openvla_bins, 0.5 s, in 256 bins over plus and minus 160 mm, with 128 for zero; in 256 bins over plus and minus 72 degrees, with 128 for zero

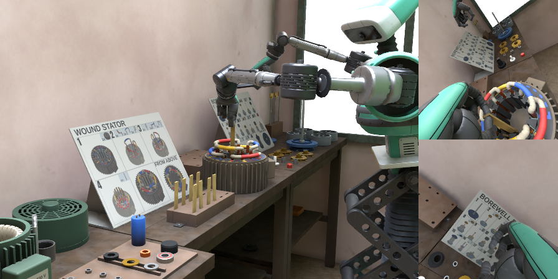R 222 -218 2183, 10 99 13, -88 3 47, 12, tips 18 28 107, 17 67 107, 7 43 74, -10 40 65, -22 39 59. L 78 -41 1756, 0 96 29, -13 29 -95, 0, tips 17 -37 106, 19 -52 108, 6 -44 64, -10 -42 57, -22 -41 52. Base. Camera 1250, 1 -98 -18

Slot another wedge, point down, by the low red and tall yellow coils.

128 128 128 128 128 128 32 128 128 128 128 128 128 128 128 128 128 128 128 128 128 128 128 136 124 130 127 128 0 128 128 128 128 128 128 128 128 128 128 128 128 128 128 128 128 128 128
